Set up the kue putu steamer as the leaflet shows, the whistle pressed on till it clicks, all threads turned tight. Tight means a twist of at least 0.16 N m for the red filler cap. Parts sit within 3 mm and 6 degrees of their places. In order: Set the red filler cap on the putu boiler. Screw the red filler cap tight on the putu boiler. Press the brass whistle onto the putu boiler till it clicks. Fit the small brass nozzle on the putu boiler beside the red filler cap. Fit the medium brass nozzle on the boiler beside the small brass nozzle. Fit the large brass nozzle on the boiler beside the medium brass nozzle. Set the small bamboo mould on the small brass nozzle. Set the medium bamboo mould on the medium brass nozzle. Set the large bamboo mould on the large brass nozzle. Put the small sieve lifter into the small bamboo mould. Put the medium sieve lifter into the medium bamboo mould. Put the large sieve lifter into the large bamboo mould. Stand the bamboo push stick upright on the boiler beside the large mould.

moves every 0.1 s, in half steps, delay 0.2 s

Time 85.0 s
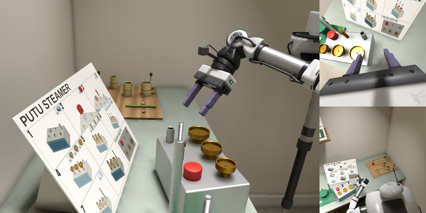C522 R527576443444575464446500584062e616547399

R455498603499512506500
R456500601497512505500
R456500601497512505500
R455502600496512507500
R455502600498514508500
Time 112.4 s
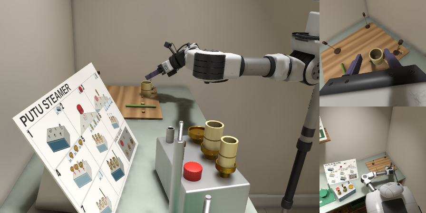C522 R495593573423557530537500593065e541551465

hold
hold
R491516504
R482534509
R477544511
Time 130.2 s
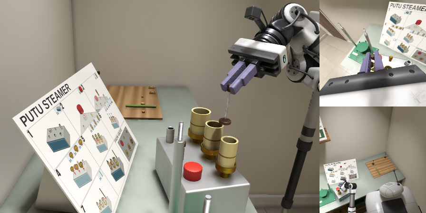C522 R539545388437555446435500576012e647565401

R504502482498500499500e499518502
R511508465e502528505
R511518465e503540508
R508524475e500538509
R503526486e496536509
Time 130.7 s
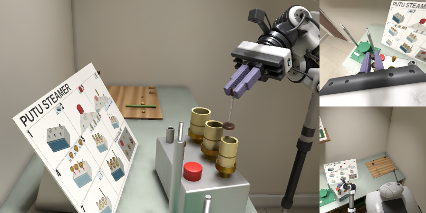C522 R541547383437555446435500576012e647570402

R501524494e494532508
R500526500498500499500e498528508
R500532500e502530510
R500542500e499548515
R500552500e488568523
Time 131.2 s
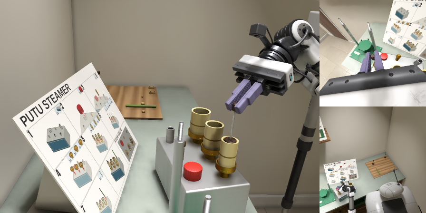C522 R541555381437555445435501576012e647579404

R500552500e484574528
R500544500e481566529
R500532500e489544521
R500522500
R500512500
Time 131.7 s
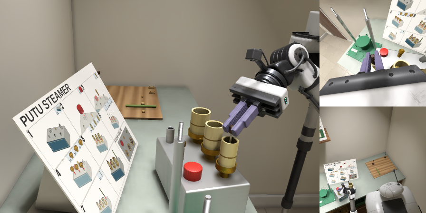C522 R541567381437555445435501576012e644596411

hold
R500504500
hold
R500504500501500498511
hold
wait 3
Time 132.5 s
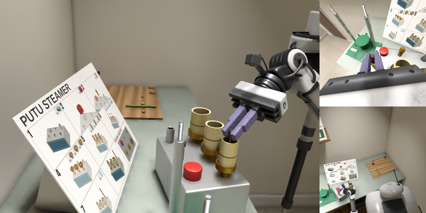C522 R541568381437554445435501576012e644597412

hold
R502496501
R510482507
R518466518500500500506
R515452537
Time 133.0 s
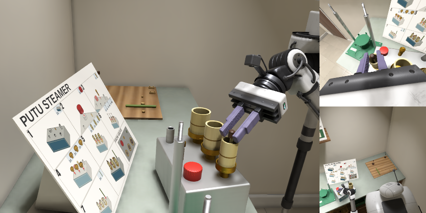C522 R542568381437555445435501576023e644596411

R507442557
R493446577e479432465
R481456593e487402460
R471466599e487382460
R463476602500504500500e480372468
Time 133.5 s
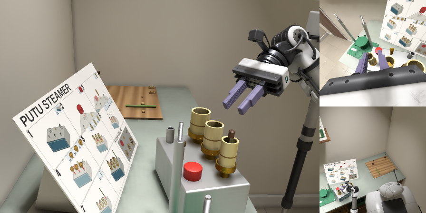C522 R543554396437555445435501576029e641580403

R456486601502508501500e461390480
R454490602502510501500e443404489
R454494602500512500500e433418496
R452496601500514500500e422442499
R449498602499518502500e413456508
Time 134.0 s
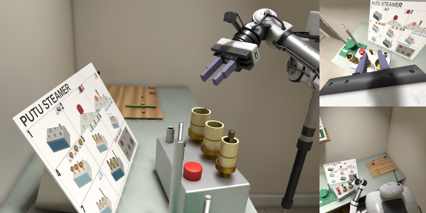C522 R532549423434554448439501579029e629551398

R447500601499518502500e422440513
R447502601499518502500e421440519
R447504601501518503500e411462527
R446506600501518503500
R444506599499518502500
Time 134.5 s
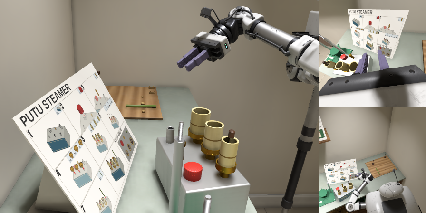C522 R518549451426553458452501588029e605537402

R446508600499518502500
R446510600500518504500
R445512598501518503500
R445510598499518502500
R447512598499518502500
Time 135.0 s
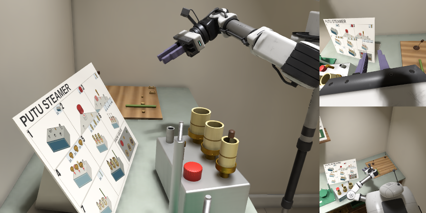C522 R502551478419551471466500594029e581534414

R445512598501518503500
R445514598500518504500
R445516598500518504500
R445516598501518503500
R443516597501518503500
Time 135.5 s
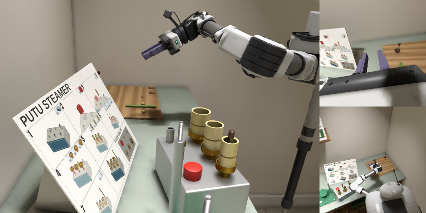C522 R487555505415549484482501598029e562534430

R443518597501518503500e455506564
R446520596501520503500
R444520595501520503500
R444520595501518503500
R444522595501518503500
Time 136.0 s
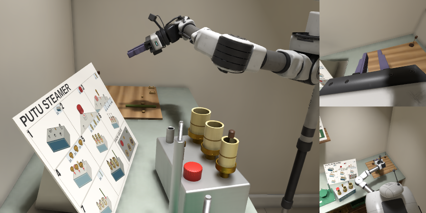C522 R472560531412548499499500600029e549537448

R444524595501518503500
R445524593501518503500
R445526593503518504500
R445528593503518504500e481522573
R445532593501518503500e485520580
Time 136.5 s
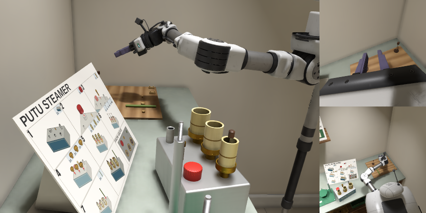C522 R456566558412546513515500599029e541544468

R446532591501516503500e489524584
R447538588501512503500e495526591
R452542583501508503500
R456544574502506501500
R471540550502504501500
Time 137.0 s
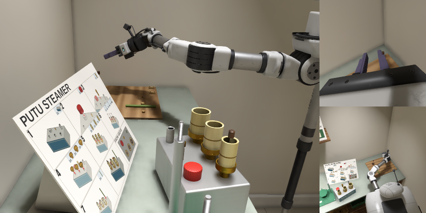C522 R442576583414544525528500596029e538550493

R485534526
R494520508
R496508503
hold
hold
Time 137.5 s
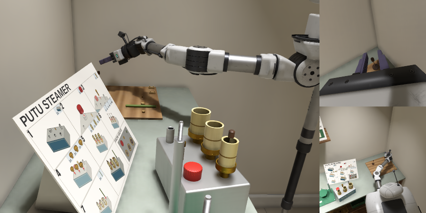C522 R437585593414544527530500595029e540554504

hold
hold
R493518492
R484536488
R476548490
R475546501
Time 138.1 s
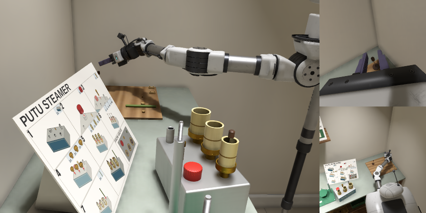C522 R435589591414544527530500595029e540557504

R480538504
R487526504
R495514502
hold
hold
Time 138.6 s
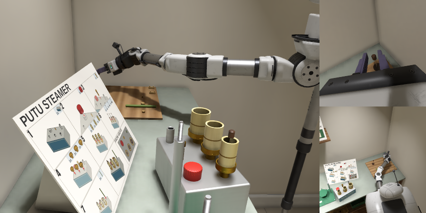C522 R430598592415544527530500595029e541561509

R498500499500500500471
hold
R500500500
hold
hold
hold
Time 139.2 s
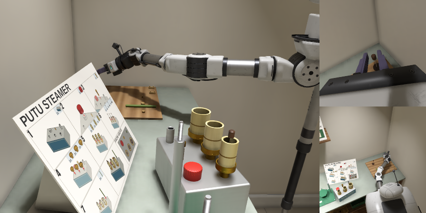C522 R430598592415544527530500595013e541561509

hold
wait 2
Re499508502
Re503522499
R500498500
R500480500
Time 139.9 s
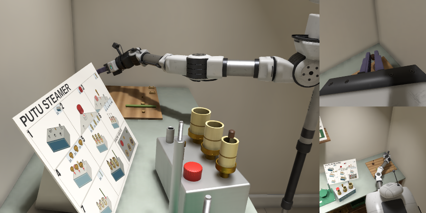C522 R430597592415544527530500595012e541564509

R503458495
R515444470
R529438443500498500500
R538442423500496500500
R545448418500492500500e495474393
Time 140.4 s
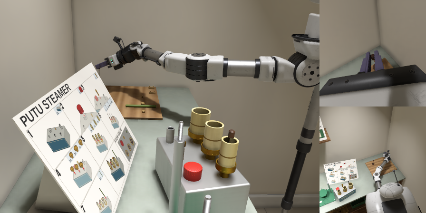C522 R433586585414544527530500596012e539560498

R550458413498490499500e502472398
R550462409499486497500
R551464407499484497500
R551464407500482500500
R553468406500482500500
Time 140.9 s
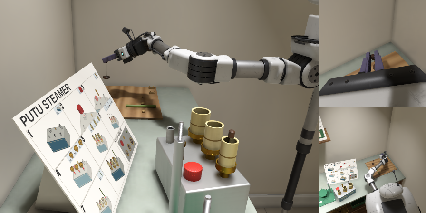C522 R447574562412544518520500598012e540554471

R553470406499482497500
R554470404499482497500
R554470404500482500500
R553472403500482500500e533478429
R554472404498482499500
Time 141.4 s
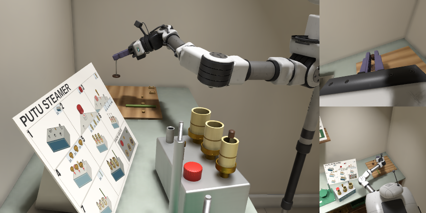C522 R462565536410544503504500600012e547550451

R554474404498480499500
R554476404501480498500
R554474404501482498500
R557476403500482500500
R557476403498482499500
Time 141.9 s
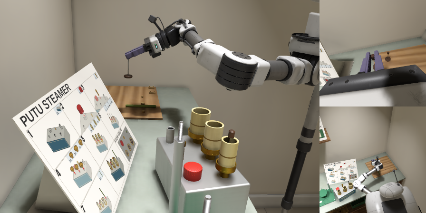C522 R476557510411544489487500599012e558546433

R557476403498482499500
R557478403501480498500
R557478403501480498500e564490447
R557480403500482500500e570492450
R557480403500482500500e581478449
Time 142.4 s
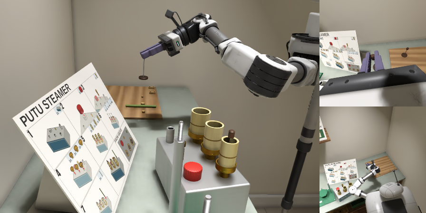C522 R492550484414544474471500596012e574544417

R558480401501482498500e593462452
R560480402501482498500e593478457
R559480404500482500500e590496462
R559484404498482499500e588508468
R559484404498482499500e588514472
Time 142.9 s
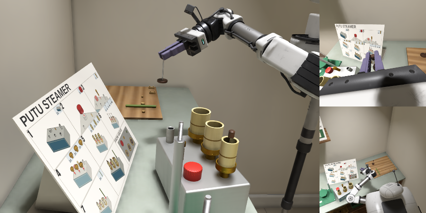C522 R508545458419544461456499590012e598539405

R559484404500482500500e589516477
R559486404500482500500e591516483
R561486405500482500500
R561488405500482500500
R561492405500482500500
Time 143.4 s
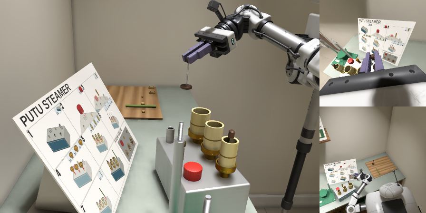C522 R525540432427544448442500581012e623544399

R561494405500486500500
R562498406500488500500
R560504411500490500500e564578510
R554514422e531614513
R537524447e508608515
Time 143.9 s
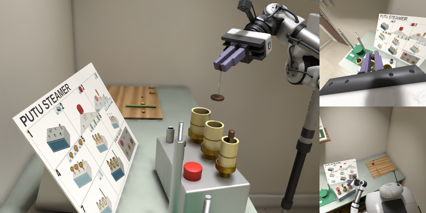C522 R542539407434544439432500573012e646557400

R522528473e495580515
R511518492498498499500
R503508499
hold
hold
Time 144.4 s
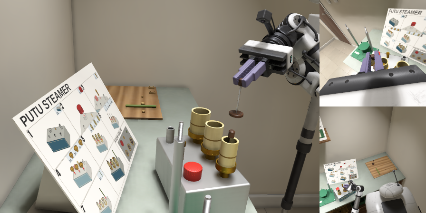C522 R548544400435544438431500572012e648575402

R480500499
R462502499499500502500
R451510500
R452514498
R467518499
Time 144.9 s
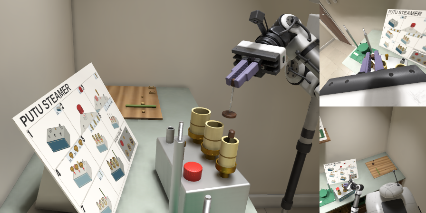C522 R541546399435544438431500572012e642574401

R482522500
R494524499
R500524500
R503526499
R500534500
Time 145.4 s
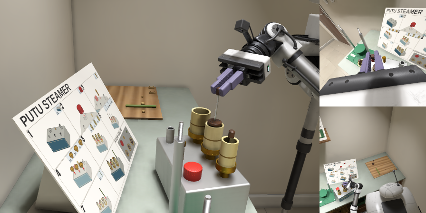C522 R536551399435543438431500572012e640578402

R500544500
R500552500
R500548500
R500540500
R501530498
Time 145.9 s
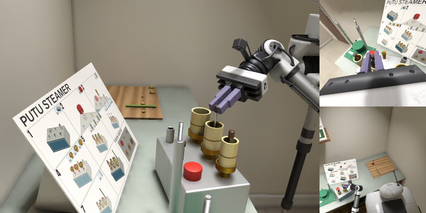C522 R536563399435543438431500572012e644587405

R500520500
R500510500
hold
hold
R500504500
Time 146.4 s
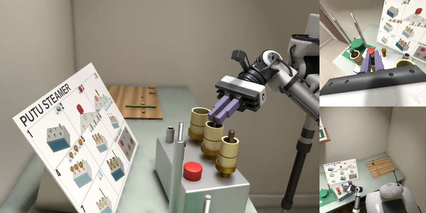C522 R537567399434542438431500572012e645590407

R500502500501500498512
hold
hold
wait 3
R500496500
R503482504
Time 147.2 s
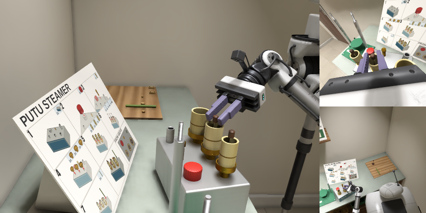C522 R537567399435543438431500573024e645590407

R506464510500500500505e494468486
R505442527
R496428545e453430470
R480432566e444390465
R468442582e444356468
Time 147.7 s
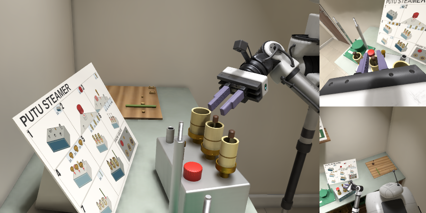C522 R537557403435543438431500572026e640580402

R458458593500502500500e438348480
R449474598501504498500e432350497
R445486598503508499500e431366513
R442494599503512499500e428388523
R440500598504516497500e423416529
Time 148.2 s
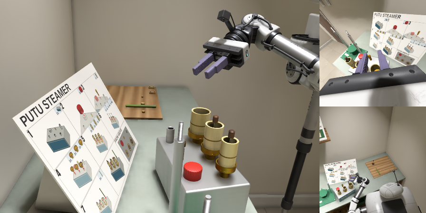C522 R526545427434543439433501574029e622541399

R438504599502516496500e410450529
R437510596501518498500e406476531
R437514596503518499500
R437516596504518497500
R437520596502518496500
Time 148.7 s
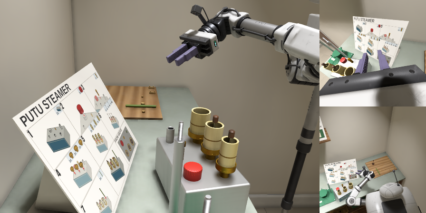C522 R510546453427546450444500583029e598527408

R436522593501516498500
R437524591501516498500
R437528591503518499500
R436530593503518499500
R437532591502516496500
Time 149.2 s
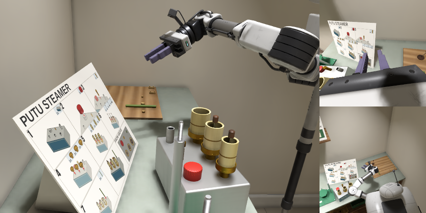C522 R492552479421548462457500590029e575528421

R438532590502516496500
R436536589501518498500
R437538587501518498500
R437542587501518498500
R438544585501518498500
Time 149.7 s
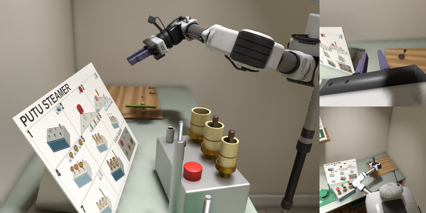C522 R474562503418551475471501596029e557533437

R438548583501516498500
R441550582501516498500e463528562
R445556575501512498500e467530562
R451558563503508499500
R468554542503506499500
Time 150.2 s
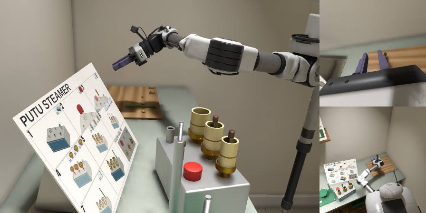C522 R458574527416553487486501599029e546541455

R483542521
R493522505
R497508501
R500502500
hold
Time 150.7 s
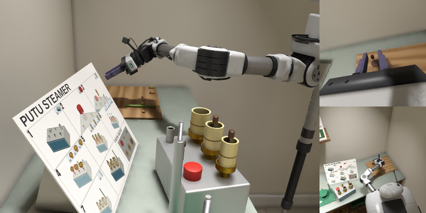C522 R452585535416553490489500599029e543547461

R499504497
R491516491
R483532485
R479544485
R476546490
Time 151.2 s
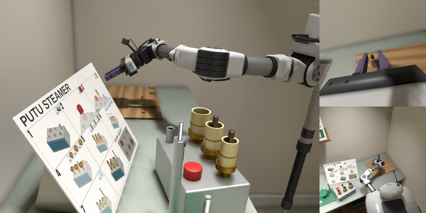C522 R450588533416554491489500599029e543549460

R480540495
R487528498
R494514499
hold
hold
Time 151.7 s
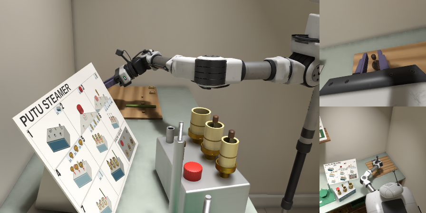C522 R446598531416554491489500599029e542554461

R500500500500500500472
hold
hold
hold
hold
hold
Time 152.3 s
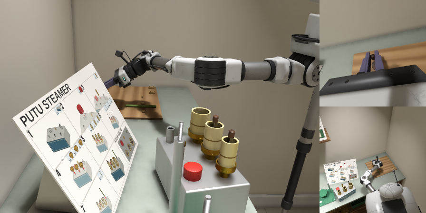C522 R445598531416554491489500599012e542554461

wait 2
R500478500
R504456496
R521440479e512458472
R540436460500498500500
R555438443498494499500
